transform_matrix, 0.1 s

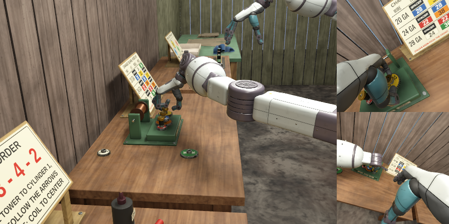R 619 -460 1232, 0 0 -100, 100 0 0, 119, tips 21 -14 152, 30 130 154, 6 130 155. L 938 -305 930, 0 -1 -100, -98 -18 0, 21, tips 24 -31 133, 25 -91 136, 9 -54 93. Camera 427 1154 1483, 31 -89 -34, -95 -32 -4
right matrix: 0.000 1.000 0.000 0.619 1.000 0.000 -0.001 -0.460 -0.001 0.000 -1.000 1.232; gripper: 0.119; thumb: 0.021 -0.014 0.152; index: 0.030 0.130 0.154; middle: 0.006 0.130 0.155
left matrix: 0.181 -0.983 -0.001 0.938 -0.983 -0.181 -0.011 -0.305 0.011 0.003 -1.000 0.930; gripper: 0.021; thumb: 0.024 -0.031 0.133; index: 0.025 -0.091 0.136; middle: 0.009 -0.054 0.093

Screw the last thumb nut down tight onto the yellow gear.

right matrix: 0.000 1.000 0.000 0.618 1.000 0.000 0.000 -0.462 0.000 0.000 -1.000 1.232
left matrix: 0.180 -0.984 -0.002 0.951 -0.984 -0.180 -0.010 -0.323 0.009 0.004 -1.000 0.929; gripper: 0.018; thumb: 0.024 -0.032 0.133; index: 0.025 -0.084 0.135
